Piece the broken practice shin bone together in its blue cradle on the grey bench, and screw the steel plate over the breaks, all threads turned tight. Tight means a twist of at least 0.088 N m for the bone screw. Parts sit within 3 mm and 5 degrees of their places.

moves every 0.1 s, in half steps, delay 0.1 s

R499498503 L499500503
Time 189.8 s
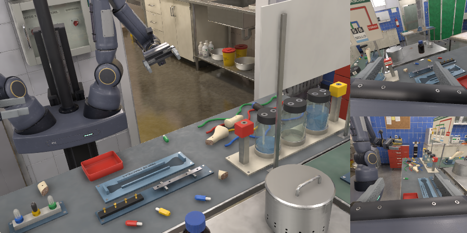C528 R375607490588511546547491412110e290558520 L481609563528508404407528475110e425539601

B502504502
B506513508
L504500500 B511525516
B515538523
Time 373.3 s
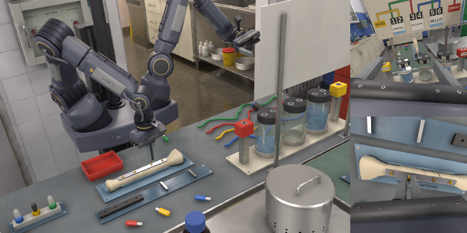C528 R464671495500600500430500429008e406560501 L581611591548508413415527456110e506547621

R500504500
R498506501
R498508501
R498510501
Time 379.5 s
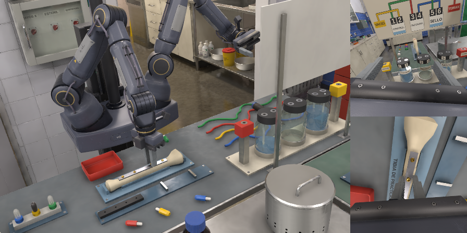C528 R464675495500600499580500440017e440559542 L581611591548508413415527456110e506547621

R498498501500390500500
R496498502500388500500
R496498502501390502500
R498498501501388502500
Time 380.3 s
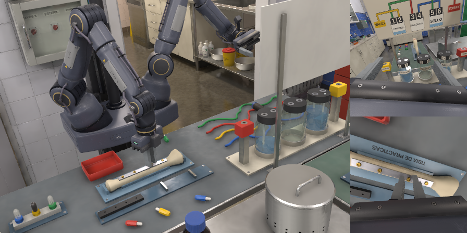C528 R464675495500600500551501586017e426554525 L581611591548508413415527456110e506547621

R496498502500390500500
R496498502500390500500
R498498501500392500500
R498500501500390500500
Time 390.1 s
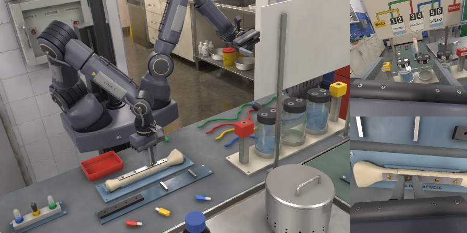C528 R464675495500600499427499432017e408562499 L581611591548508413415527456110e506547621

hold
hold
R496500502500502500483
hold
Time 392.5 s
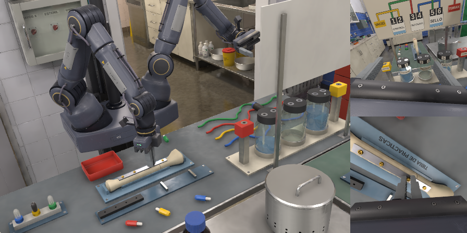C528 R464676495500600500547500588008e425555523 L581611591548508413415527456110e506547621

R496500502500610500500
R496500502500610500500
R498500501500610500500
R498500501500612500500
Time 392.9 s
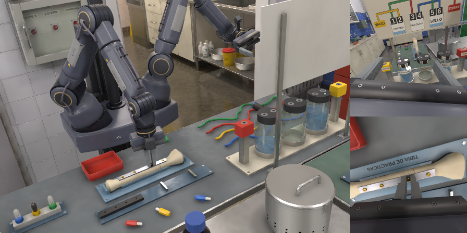C528 R464676495500600500597500524008e431555530 L581611591548508413415527456110e506547621

R498500501500610500500e536514542
R498500501500612500500
R498500501500610500500
R496500502500612500500
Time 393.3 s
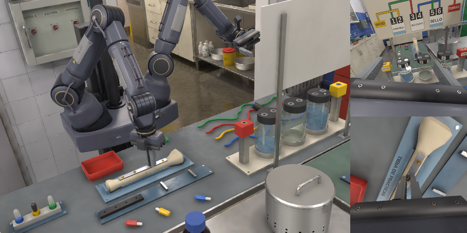C528 R464676495500600500583500445008e438558539 L581611591548508413415527456110e506547621

R496500502500614500500
R498500501500612500500e534530543
R497500499500612500500
R497500499500612500500
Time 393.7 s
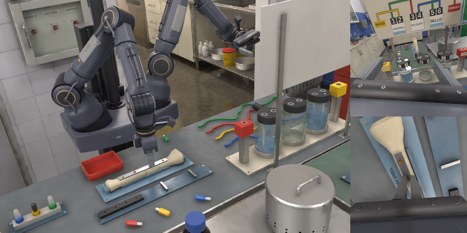C528 R464676495500600500525500403008e445563548 L581611591548508413415527456110e506547621

R497500499500610500500
R497500499500612500500
R498500501500586500500e524530531
R498500501500540500500
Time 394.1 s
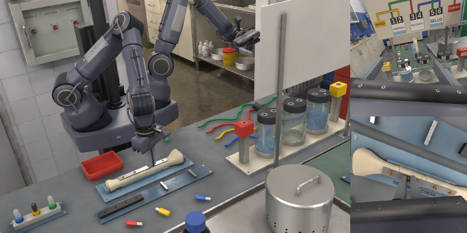C528 R464676495500600501438501422008e451569555 L581611591548508413415527456110e506547621

hold
hold
R497500499500500500510
R497500499500500500509
hold
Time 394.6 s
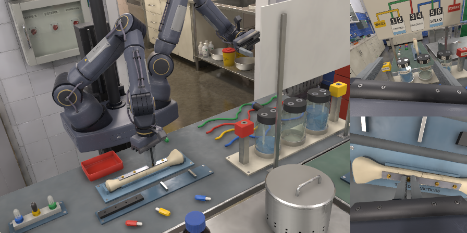C528 R464676495500600501430500429008e453572557 L581611591548508413415527456110e506547621

hold
hold
R496498502
R496498502499492498500
R498498501499454498500
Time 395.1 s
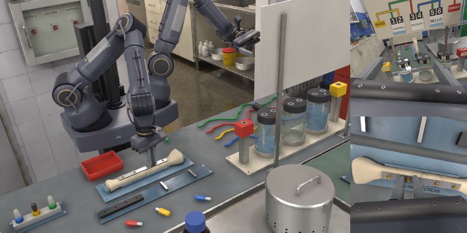C528 R464676495500600501430500428017e453572557 L581611591548508413415527456110e506547621

R498498501500412500500
R498498501500392500500
R496498502500388500500
R496498502500388500500e473472467
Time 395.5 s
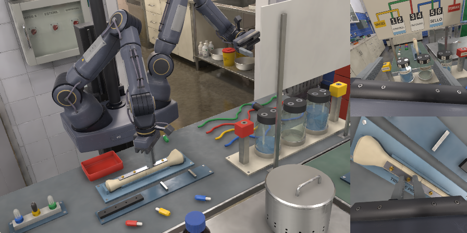C528 R464676495500600500477500403017e449567552 L581611591548508413415527456110e506547621

R498498501500388500500
R498498501499388498500
R498500501499390498500
R498500501500388500500
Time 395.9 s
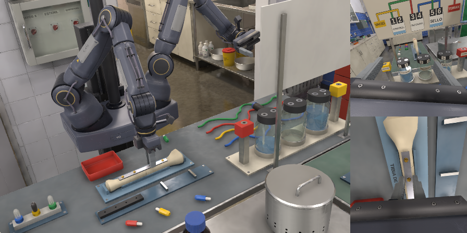C528 R464676495500600500548500412017e442560545 L581611591548508413415527456110e506547621

R497498499500388500500
R498498501500388500500e471486463
R496498502500390500500
R496498502500388500500
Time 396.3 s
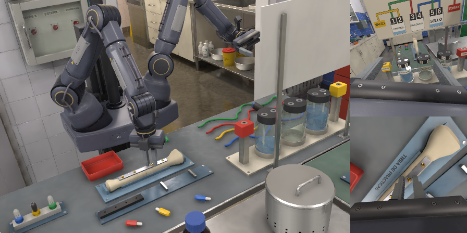C528 R464676495500600500599500487017e435556536 L581611591548508413415527456110e506547621

R497498499500390500500
R498500501500388500500
R498500501500390500500
R496498502500388500500e474498464
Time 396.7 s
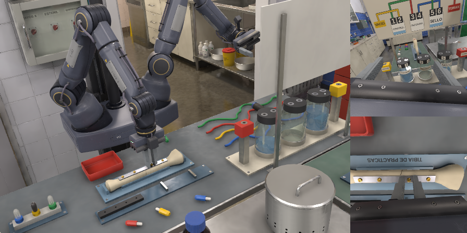C528 R464676495500600500582500557017e428555527 L580611591548508413415527456110e506547621

R498498501500390500500
R498498501500388500500
R497498499500388500500
R496500500500388500500
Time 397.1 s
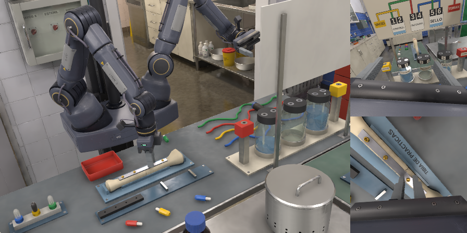C528 R464676495500600500502500600017e422555519 L581611591548508413415527456110e506547621

R498500501500390500500e478508468
R498498501500390500500
R498498501502392499500
R496498502502388499500
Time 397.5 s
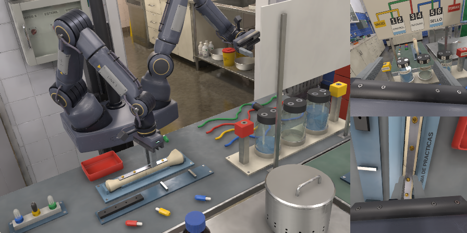C528 R464676495500600500434500575017e417556512 L580611591548508413415527456110e506547621

R498500501499388498500
R496500502499390498500e482512473
R496500502500390500500
R498498501500390500500
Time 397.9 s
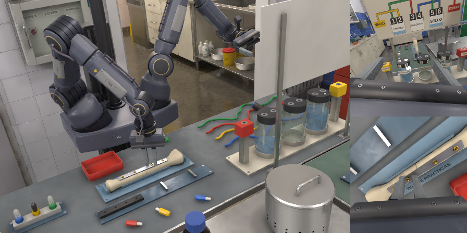C528 R464676495500600500400500501017e411559504 L580611591548508413415527456110e506547621

R497498499500398500500
R497498499500436500500
R498500501
hold
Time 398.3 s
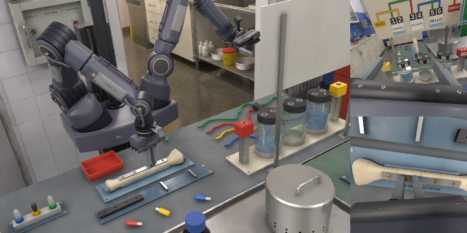C528 R464675495500600500429500430017e408562499 L580611591548508413415527456110e506547621

hold
R498498501499500498483
hold
hold
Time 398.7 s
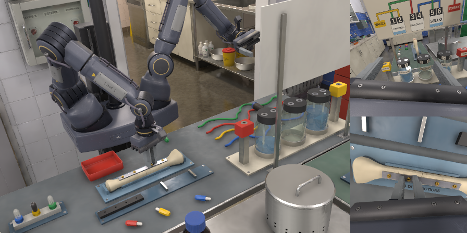C528 R464676495500600500430500428017e408562499 L581611591548508413415527456110e506547621

R497498499
hold
hold
R498498501500508500500
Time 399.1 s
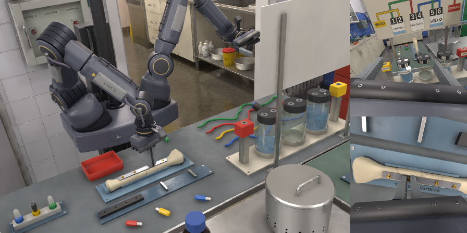C528 R464675495500600500430500428008e408562499 L581611591548508413415527456110e506547621

R498498501500550500500
R498498501500594500500
R498498501500612500500
R498498501499618498500e525482537
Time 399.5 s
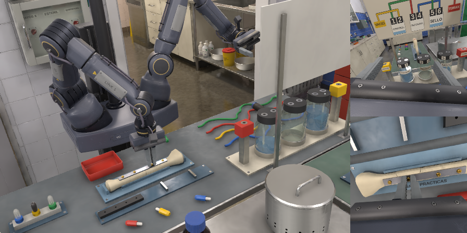C528 R464676495500600500405500467008e409561501 L581611591548508413415527456110e506547621

R497498499499620498500
R497498499502620499500
R497498499502616499500
R498498501500618500500
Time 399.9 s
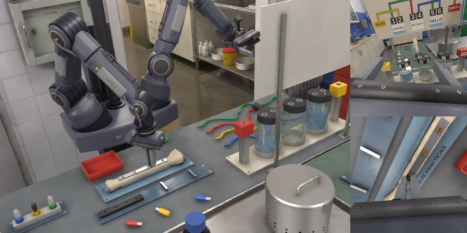C528 R464676495500600500415500553008e414557508 L581611591548508413415527456110e506547621

R498498501500618500500e532490542
R498500501500618500500
R498498501500616500500
R496498502500616500500
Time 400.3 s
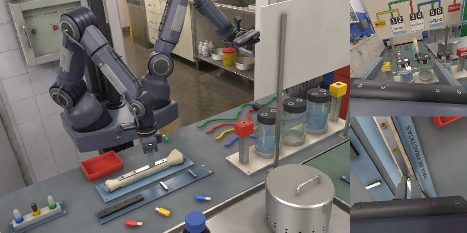C528 R464676495500600500488500599008e421555517 L581611591548508413415527456110e506547621

R496500500500616500500
R496498502500618500500
R498498501502620499500
R498500501502618499500e534506543
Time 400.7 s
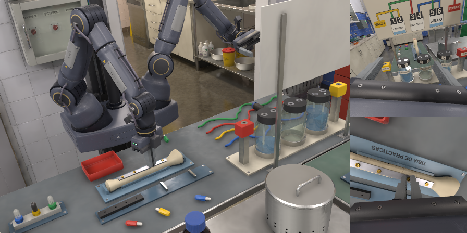C528 R464676495500600500569500572008e427555525 L581611591548508413415527456110e506547621

R496498502500616500500
R496498502500618500500
R496500502500618500500
R496500500500618500500
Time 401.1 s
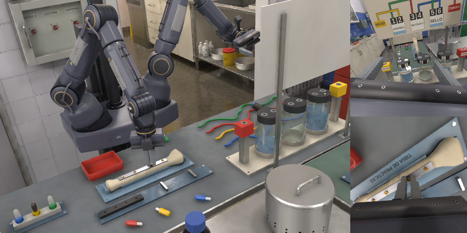C528 R464676495501600500600499493008e434556534 L581611591548508413415527456110e506547621

R496500502500618500500
R498500501502618499500
R498500501502618499500
R497498499500616500500
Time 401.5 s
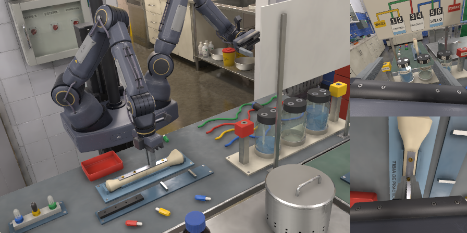C528 R464676495501600500557500418008e441560543 L581611591548508413415527456110e506547621

R498498501500618500500e536534547
R498500501500610500500
R497498499500566500500
R497498499500522500500
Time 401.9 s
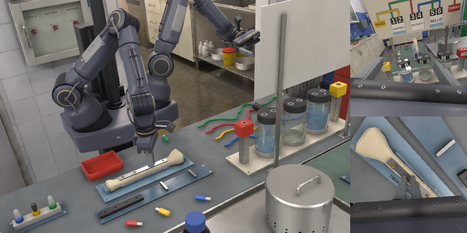C528 R464676495500600500479500402008e448566552 L581611591548508413415527456110e506547621

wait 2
R496498502500500500512 L496498502500500500460
L496498502500500500460
L498498501500500500460
hold
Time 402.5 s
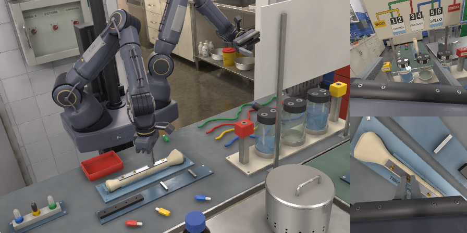C528 R464676495500600500475500403008e449567553 L580611591548508413415527456110e506547621

hold
L496498500500500500460
L496498500500500500467
hold
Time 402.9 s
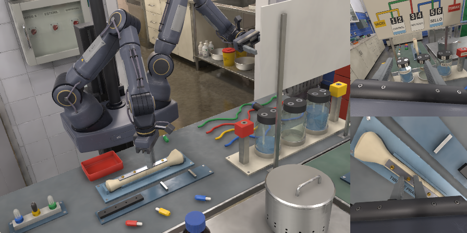C528 R464676495500600500475500403020e449567553 L581611591548508413415527456061e506547621

hold
hold
R498496501 L498502501
R497472499499500498500 L499528498504500505500
R495444498498500496500 L501560497508498512500
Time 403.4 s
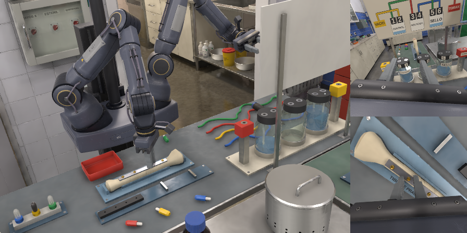C528 R464676495500600500475500403020e449567553 L581611591548508413414527456050e506547621

R481426494497500490500 L500586496511498519500
R466420485497500484500 L502602495516496523500
R447434473494500478500 L501606493519496526500
R430454465492500475500e420442472 L501608493520496528500
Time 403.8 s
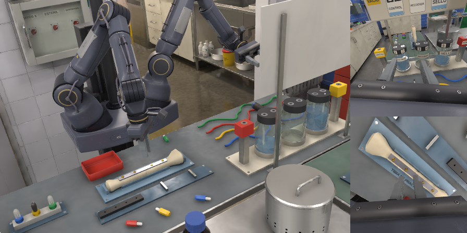C528 R461663494505600499475500403020e439557555 L581626590547519414412521457050e514551621

R421470461493500472500e412448456 L502610495521496530500
R415478459493500472500 L502610495521496530500
R413482458493500472500 L500604496518496527500
R415482459494500474500 L501594497515498522500
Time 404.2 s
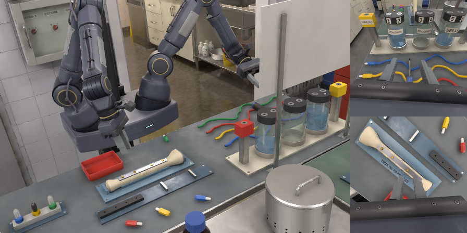C528 R444654485527596493475500403020e419545547 L582653588542544421410507456050e524558619

R419484462493500477500 L500582500511498514500
R426486467493500481500 L497560499506498508500
R434486470495500485500 L497532499
R448488476497500488500 L498508501503500501500
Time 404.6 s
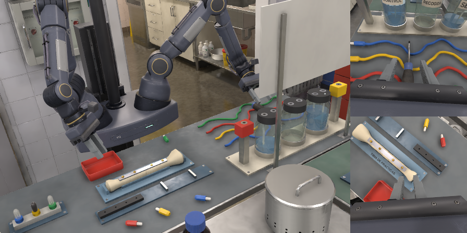C528 R427650477544589488475499403020e395540537 L583671588537555425411500455050e534566618

R469494486
hold
hold
hold
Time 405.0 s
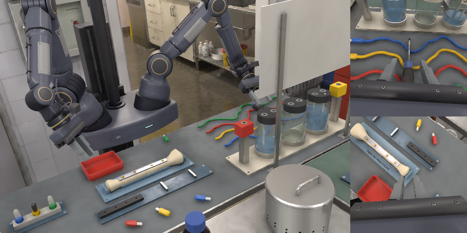C528 R420649474548586487475499403020e388541534 L583672588537556426411500455050e535567617

L496514500500498500500
L496532500
L497536499497498499500
L497530499
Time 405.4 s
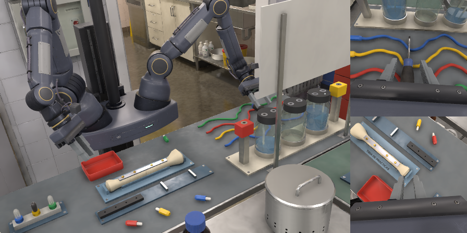C528 R420649474548587487475499403020e388541534 L582676588538556426411500455050e537569617

L497522499
L497518499
L498510501
hold
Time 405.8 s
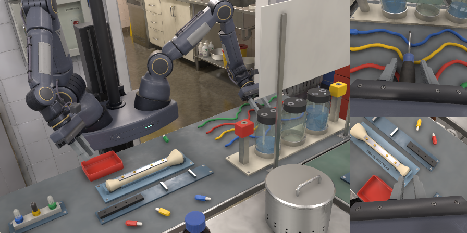C528 R420649474548587487475499403020e388541534 L582681587538555426411500454050e540574618

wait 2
L498498501500500500460
L498498501500500500460
L498498501500500500460
hold
L497498499500500500460
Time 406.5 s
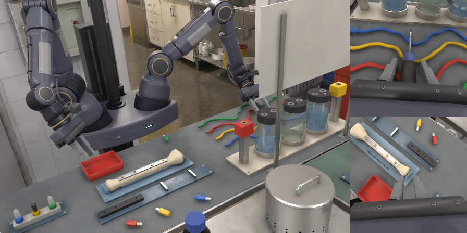C528 R420649474548587487475499403020e388541534 L583682587538555426411500454047e541575618

L497498499500500500467
hold
L498498501
L499486503
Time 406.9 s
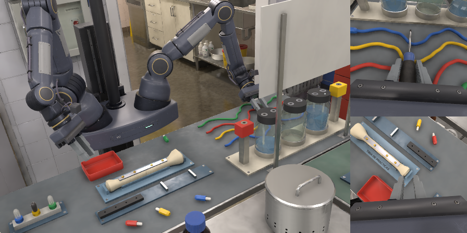C528 R420649474548587487475499403020e388541534 L583682587538556426411500454031e541575618

L499464503503502501500
L504434503507508501500
L506408504512518505500
L498404496517526507500
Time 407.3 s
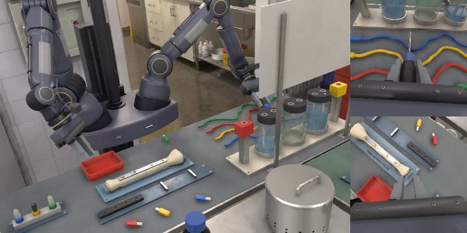C528 R420649474548587487475499403020e388541534 L583672587534559426409500458031e536568617

L479414484519530506500
L464432471521532507500
L454456465525532506500
L453466458526536503500
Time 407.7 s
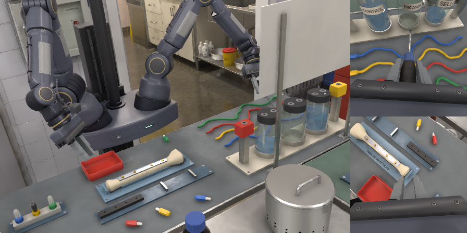C528 R420649474548587487475499403020e388541534 L579656583515571431402500479031e522555614

L450468453528538502500
L451470450528538502500
L454470447529538499500
L451468441530540497500
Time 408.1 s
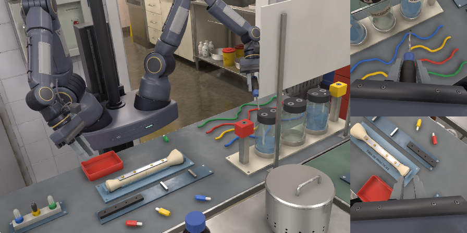C528 R420649474548587487475499403020e388541534 L568650573496584446400500507031e513549612

L451470440529540495500
L449472436529540490500
L445472433528540489500
L439472430528540489500
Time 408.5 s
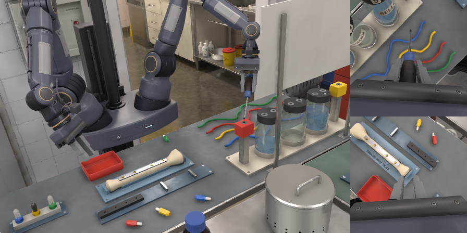C528 R420649474548587487475499403020e388541534 L558644559489594469407501536031e508546610

L436474429525540488500
L433478430523538484500
L427480429523538482500
L422480427522540481500
